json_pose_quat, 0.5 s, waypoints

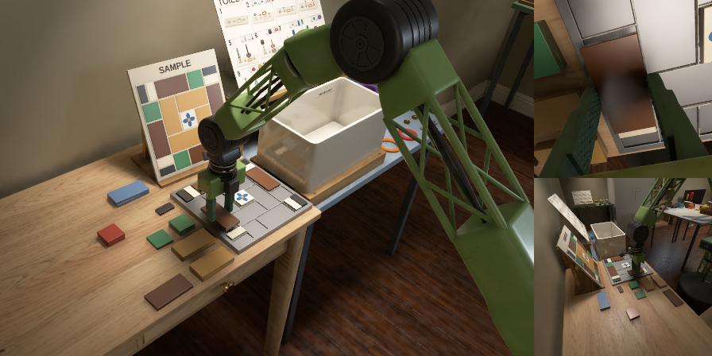R 897 -17 35, 0 1 -100, -6 -100 -1, 46. Base. Camera 242 667 890, 48 -63 -61, -74 -66 10
{"arm": {"position": [0.897, -0.017, 0.035], "rotation": [0.004, -1.000, 0.031, 0.002], "gripper": 0.046}, "base": [0.000, 0.000, 0.000]}

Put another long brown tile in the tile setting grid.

{"arm": {"position": [0.898, -0.017, 0.023], "rotation": [0.003, -0.999, 0.032, 0.001], "gripper": 0.035}}
